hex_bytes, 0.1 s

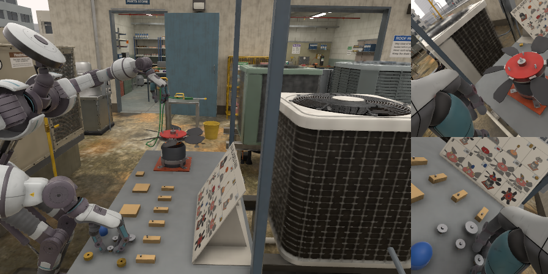R -305 617 715, 0 100 0, 99 0 15, 25, tips 21 35 153, 33 81 154, 9 80 154. L -291 307 1686, 1 100 0, -93 0 36, 27, tips 21 -35 153, 34 -81 155, 9 -82 155. Base. Camera 637, 1 31 95, 100 -2 0

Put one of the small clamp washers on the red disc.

800800800800800800CAF7FD80F7FF800800800800800800800800800800800800C70800800800800800800800800800800800800
